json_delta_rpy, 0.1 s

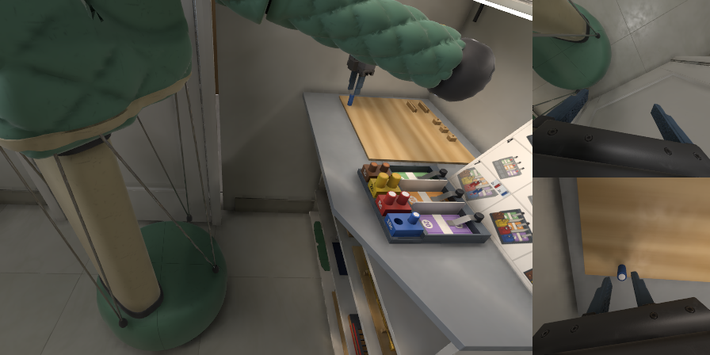R 767 -319 856, 0 0 -100, -54 -84 0, 34. L 14 352 656, 0 0 -100, 0 100 0, 110. Base. Camera -295 -707 1306, 61 44 -65, 63 -77 7

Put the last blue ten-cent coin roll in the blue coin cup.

{"right": {"position": {"x": -0.2, "y": -0.3, "z": -7.4}, "rotation": {"roll": -0.2, "pitch": 0.0, "yaw": 0.0}}}
